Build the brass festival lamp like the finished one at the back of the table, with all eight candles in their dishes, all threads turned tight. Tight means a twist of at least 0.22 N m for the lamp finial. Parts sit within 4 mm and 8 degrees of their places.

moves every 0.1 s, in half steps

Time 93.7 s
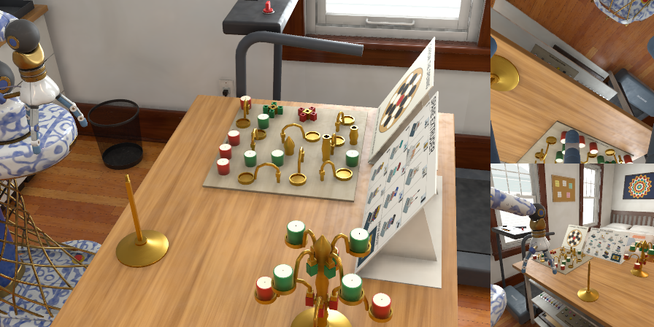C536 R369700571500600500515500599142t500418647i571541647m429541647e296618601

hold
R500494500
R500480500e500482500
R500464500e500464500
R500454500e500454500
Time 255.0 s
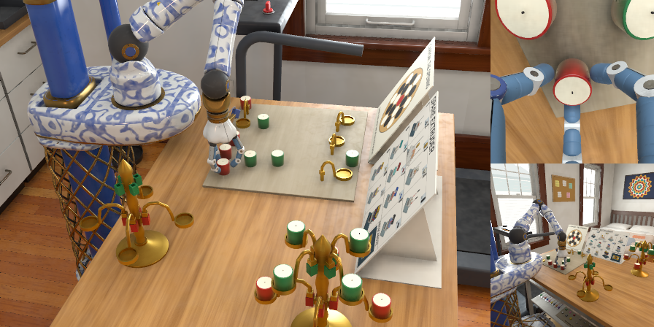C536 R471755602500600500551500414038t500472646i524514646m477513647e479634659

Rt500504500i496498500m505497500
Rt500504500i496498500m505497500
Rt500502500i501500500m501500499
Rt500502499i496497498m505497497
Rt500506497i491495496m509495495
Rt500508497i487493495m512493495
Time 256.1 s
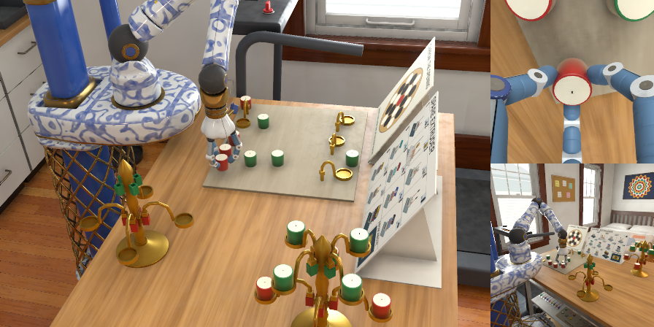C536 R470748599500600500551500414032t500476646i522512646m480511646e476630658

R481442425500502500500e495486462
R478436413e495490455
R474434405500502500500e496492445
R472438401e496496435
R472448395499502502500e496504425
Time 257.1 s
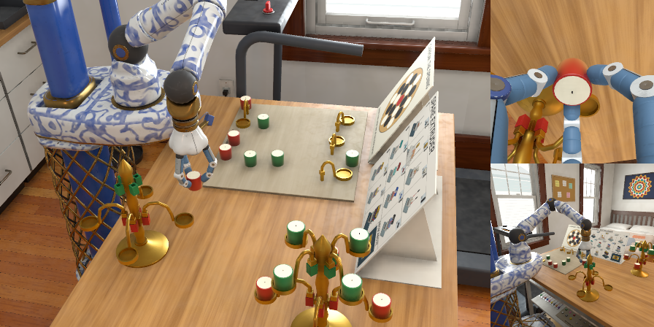C536 R457726546500600501549501413032t500476646i522512646m480511646e473634619

R476514411
R481514428497502500500
R487510449
R493508464
R497504482498500499500
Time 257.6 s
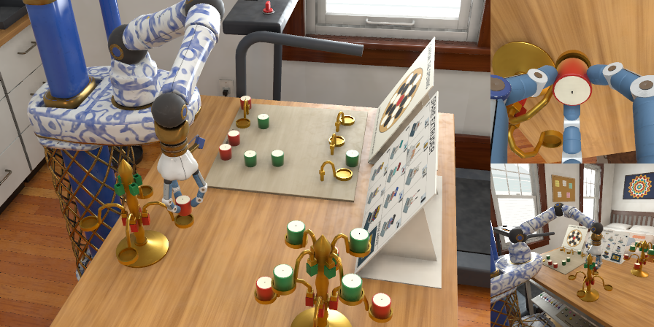C536 R452729529499600501548501412032t500476646i522512646m480511646e469642603

R499500494
hold
hold
R498510499503500503500
R498518499503500505500
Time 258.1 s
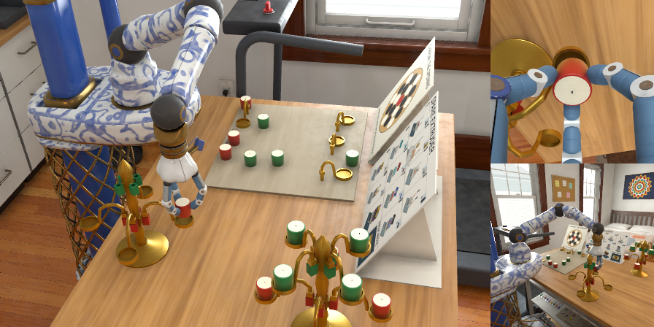C536 R452730527499600501548501412032t500476646i522512646m480511646e469643602

R498520499503500505500
R500516500
R497514500
R498512499t500506498i491496497m508496497
R500508500t500502499i497499499m503499499
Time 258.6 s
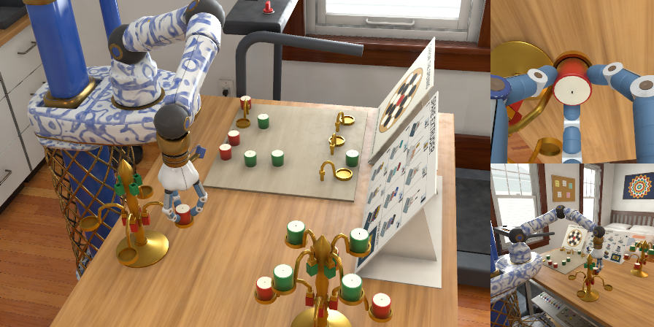C536 R451734527497600502548504412032t500476646i522512646m480511646e469646601

R500502500t500499500i501500500m499500500
Ri501500500m499501500
Rt500498500i501501500m499501500
Rt500498500i502501500m498501500
Rt500494500i505503500m494503500
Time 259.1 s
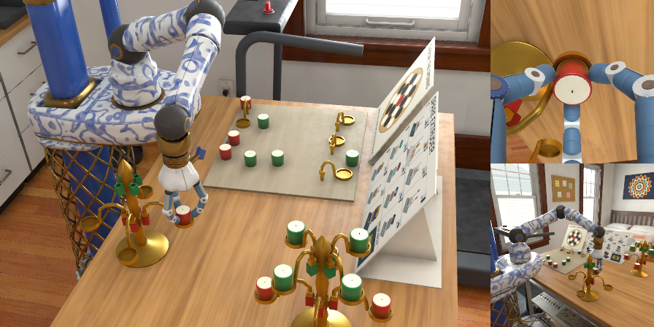C536 R451735527497600502548504412038t500472646i524513647m478512647e469646601

Rt500495500m494504500
hold
hold
hold
hold
R500478500e501494506
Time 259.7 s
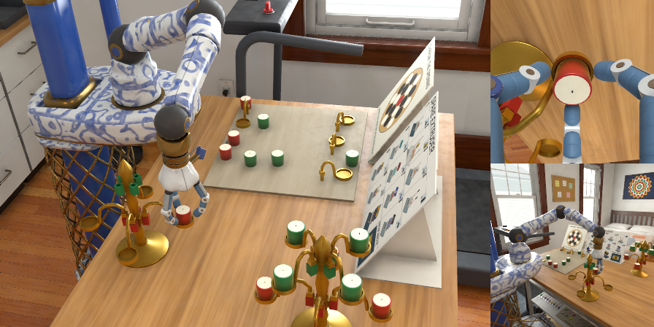C536 R451735527497600502548504412048t500468646i528516647m472516647e469646601

R500454503498500499500t500499500i500501500m499501500e498482512
R503438515498500496500e499464527
R508440535497500495500
R516470569
R524508604498498499500
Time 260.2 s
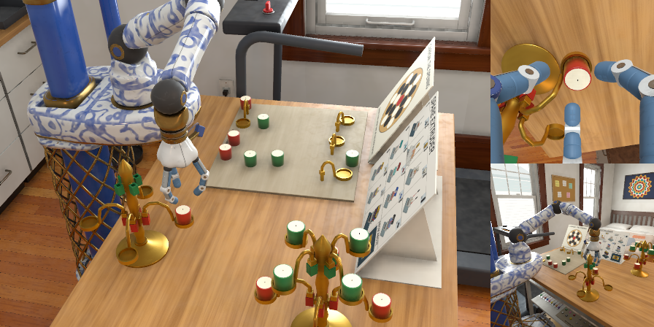C536 R453723535500600500548500412050t500467646i528517647m471517647e470636611

R530528622e528470599
R530530625502498501500e524478601
R530530625e515478599
R530530625502498501500e508478599
R530532625e502482599
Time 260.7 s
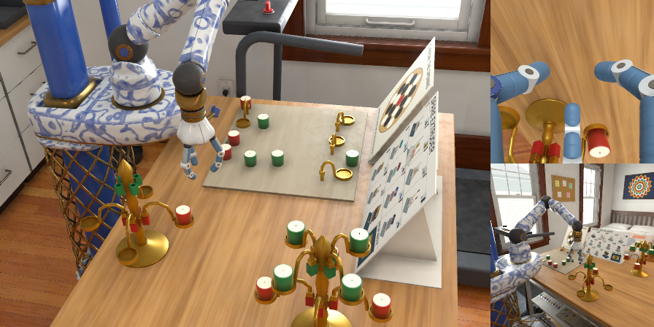C536 R461730567500600499549499413050t500467646i528517647m471517647e475628638

R530532625503498500500e495486599
R530530625e488488598
R529528624e483488597
R529530621502498501500e479492593
R526528614e474496587
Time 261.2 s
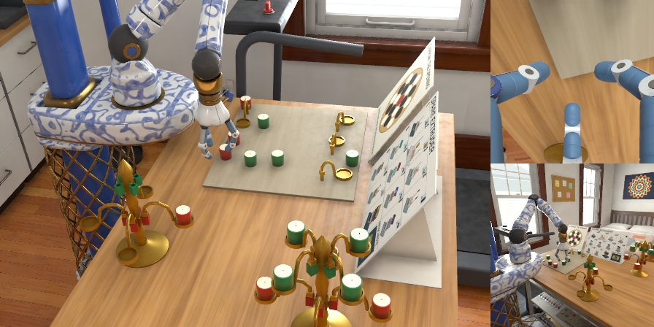C536 R468738597500600500550500413050t500467646i528517647m471517647e471625664

R523524598501498498500e474498574
R519520582
R515514561
R511510540
R506504521
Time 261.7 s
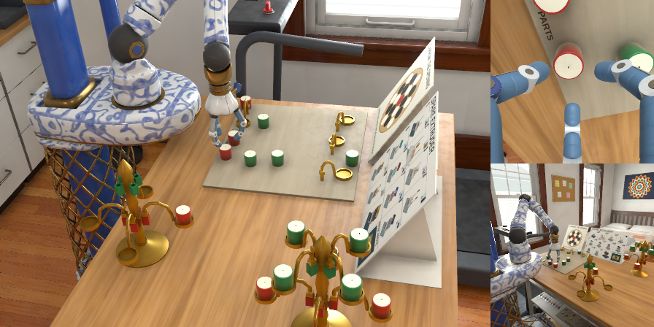C536 R473744620500600500551500414050t500467646i528517647m471517647e465625679

hold
R500500500
hold
R498502499
R495512496
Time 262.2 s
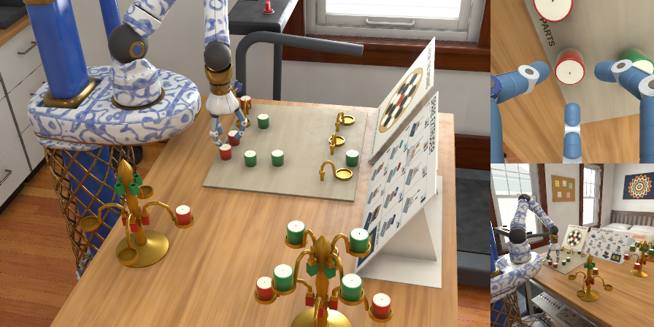C536 R473744621500600500551500414050t500467646i528517647m471517647e465625679

R492524494
R494536495e530526488
R497542500t500502500i498498500m503498500
R499536502t500504500i496497500m505497500
R500526500t500504500i496497500
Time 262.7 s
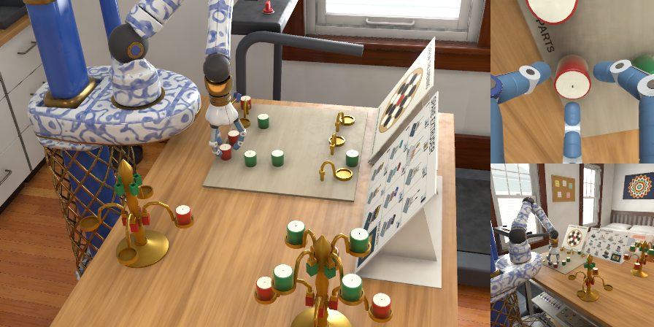C536 R472753621500600500551500414046t500469646i527515647m474515647e472631676

Rt500504500i495498500m505497500
R500504500t500504500i495498500m505497500
Rt500504500i495498500m505497500
Rt500504501i496497500m505497500
Rt500501500i498498499m502498499
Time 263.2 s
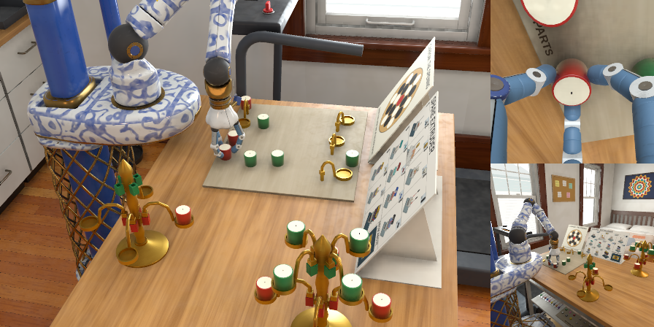C536 R472755621500600500551500414034t500474647i521513647m479512647e473632675

Rt500504498i494496497m506496497
Rt500507497i490494495m510494495
Rt500509496i489494494m512494494
R500496500i489494496m511494495
R500478500
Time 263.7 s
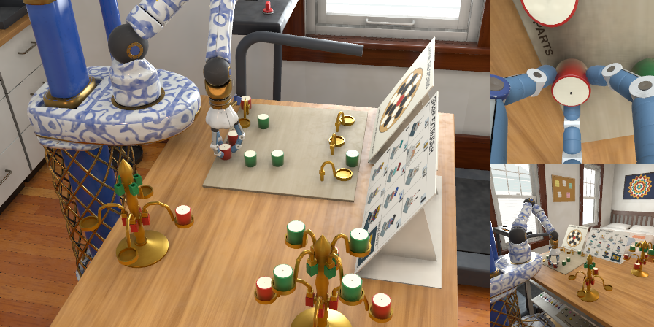C536 R472754621500600500551500414032t500475646i520512646m480511646e473632675

R500452500
R500426500i489494495e445452520
R498406499e431448529
R490390490500496500500e422446527
R476386476499492502500e425450517
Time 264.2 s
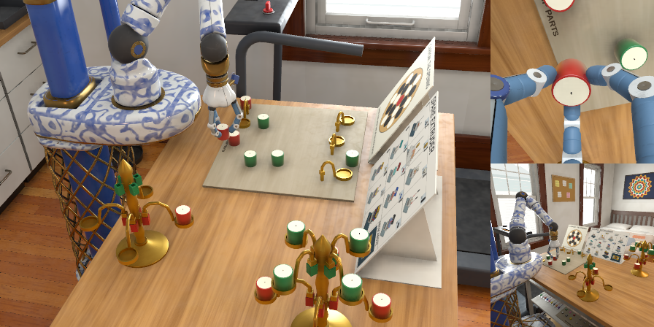C536 R472734620501600500552499415032t500475646i520512646m480511646e457619680

R450412447500484503500e449456480
R426446423500476503500e475458439
R412478406500470503500e487460405
R407494402499468502500e488464388
R405500401499468502500e485472382
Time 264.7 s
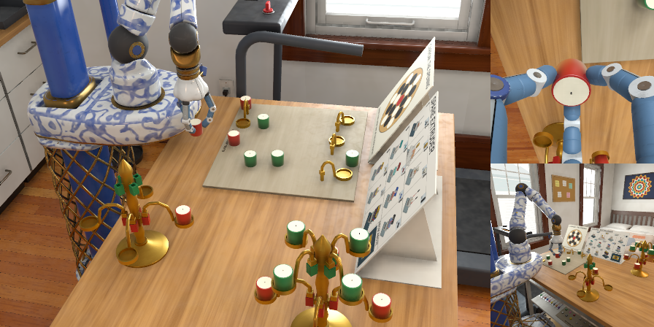C536 R453721600501600501569500428032t500475646i520512646m480511646e448607663

R405500401499468502500e481480384
R405500401499468502500e482490388
R407500399499468502500e487502392
R405500398499468502500e490512394
R404500399499468502500e489518396
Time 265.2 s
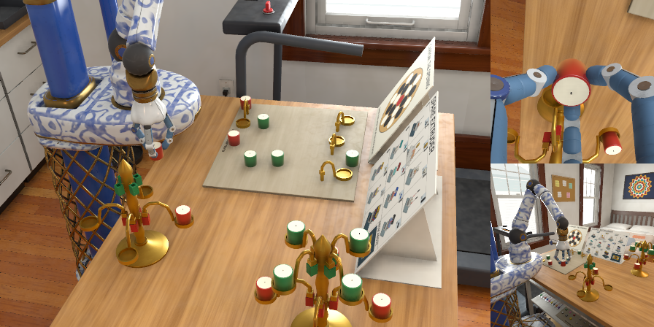C536 R429721574501600501587500451032t500475646i520512646m480511646e444605633

R404502399499470502500e486524396
R406502401499470502500e482530398
R406502401497468500500e474534402
R406500401497468500500e465538403
R406500403497468500500e459542408
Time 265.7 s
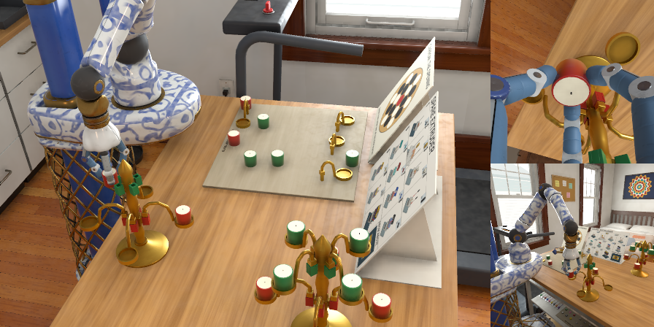C536 R404721547500600501597500477032t500475646i520512646m480511646e438614606

R415504408499470502500
R443520421499476502500
R475534439497482500500
R503536464497488500500
R517530485
